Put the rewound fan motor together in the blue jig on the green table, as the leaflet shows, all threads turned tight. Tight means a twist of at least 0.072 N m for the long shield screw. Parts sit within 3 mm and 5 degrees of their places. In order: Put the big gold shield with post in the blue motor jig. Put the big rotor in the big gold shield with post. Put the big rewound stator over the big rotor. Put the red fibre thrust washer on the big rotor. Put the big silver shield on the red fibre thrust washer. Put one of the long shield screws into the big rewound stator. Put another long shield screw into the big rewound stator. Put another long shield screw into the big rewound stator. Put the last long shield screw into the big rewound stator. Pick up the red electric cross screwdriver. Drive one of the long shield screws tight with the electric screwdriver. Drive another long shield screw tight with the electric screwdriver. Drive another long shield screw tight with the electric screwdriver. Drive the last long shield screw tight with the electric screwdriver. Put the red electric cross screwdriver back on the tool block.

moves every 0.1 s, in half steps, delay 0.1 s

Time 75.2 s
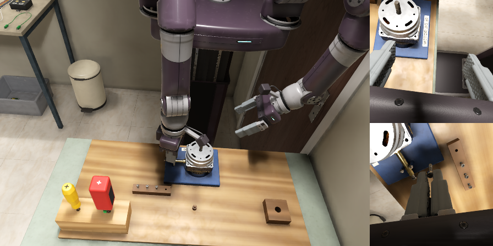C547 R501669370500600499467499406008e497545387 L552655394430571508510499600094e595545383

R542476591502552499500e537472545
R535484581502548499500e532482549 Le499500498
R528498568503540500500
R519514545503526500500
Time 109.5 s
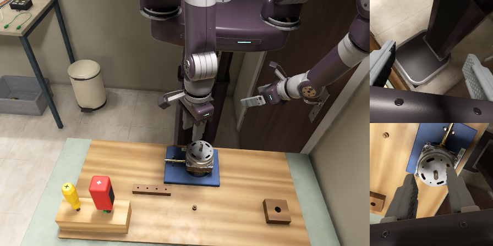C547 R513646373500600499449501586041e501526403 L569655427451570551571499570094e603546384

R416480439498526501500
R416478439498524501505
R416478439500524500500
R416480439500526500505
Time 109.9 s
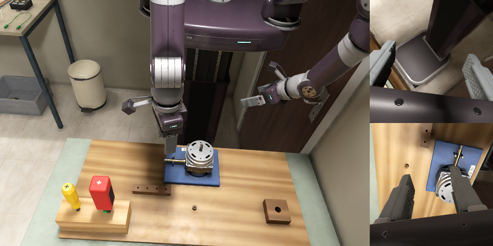C547 R493641358501600499468501595051e490526398 L569655427451570551571499570094e603546384

R418480438498526501500
R418480438498524501506
R418478438500524500500
R419480440500526500504
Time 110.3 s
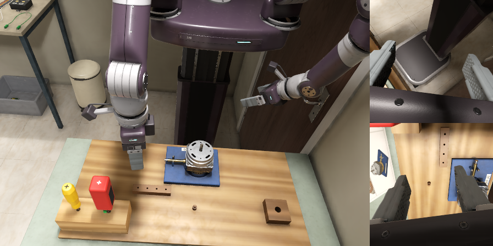C547 R476637344502600499486501599062e480529392 L569655427451571551571499570094e603546384

R426488447498522501500
R437500456498518501500
R460516472498512501500
R481528487498506501500
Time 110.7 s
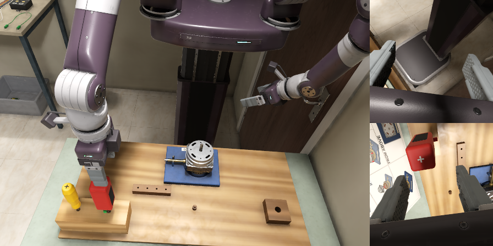C547 R460634331502600499503501600066e471536387 L569655427451571551571499570094e603546384

R493520497
R498506501498502501500
hold
hold
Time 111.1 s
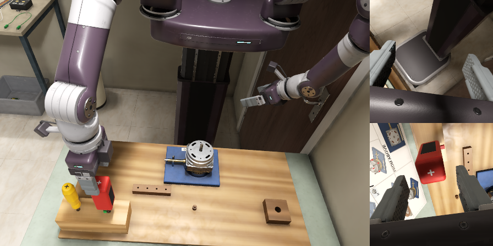C547 R457638329502600499506501600066e470540385 L569655427451571551571499570094e603546384

hold
hold
R501514502500496500500
R500528500503492500500
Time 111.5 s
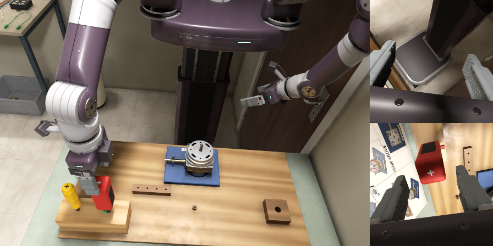C547 R457639329501600498505502600066e470540385 L569655427451571551571499570094e603546384

R498532501503492500500
R498532501501494502500
R500534503500496500500
R502534503
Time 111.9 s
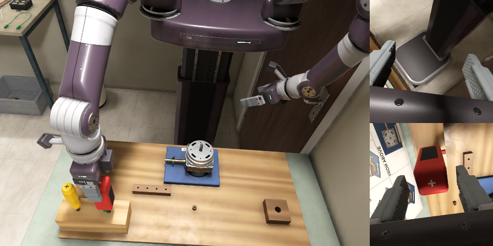C547 R457647329501600501500499600066e470546383 L569655427451571551571499570094e603546384

R500532503
R500532503
R500532503
R501526502
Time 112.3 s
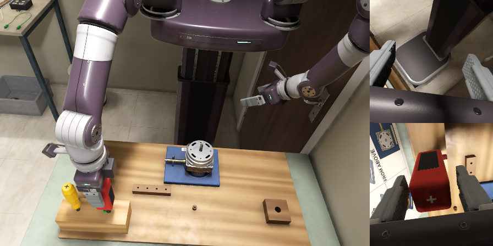C547 R457654329501600500500500600066e469552381 L569655427451571551571499570094e603546384

R501514502
hold
R500498503
R500498503498500501460
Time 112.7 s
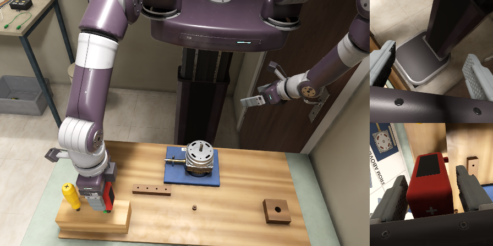C547 R457657329501600500500500600066e469555380 L569655427451571551571499570094e603546384

R500498503498500501460
R501498502500500500460
R501498502500500500490
R501498504500500500490
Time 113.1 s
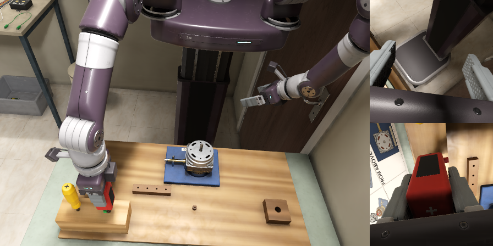C547 R457657329501600500500500600046e469555381 L569655427451571551571499570094e603546384

R500498503500500500490
hold
hold
hold
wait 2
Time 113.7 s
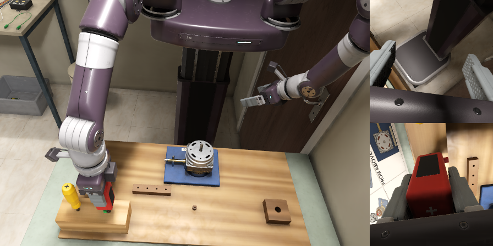C547 R457657329501600500500500600046e469555381 L569655427451571551571499570094e603546384

hold
R502496503
hold
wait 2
R501474504
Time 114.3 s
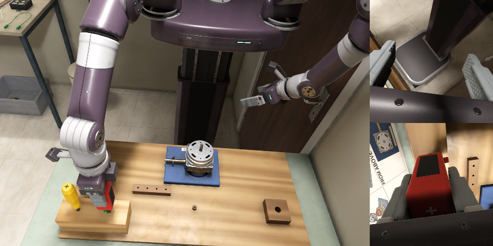C547 R457657329501600500500500600046e470555381 L569655427451570551571499570094e603546384

R501450504
R501430504
R500416503
R500410503
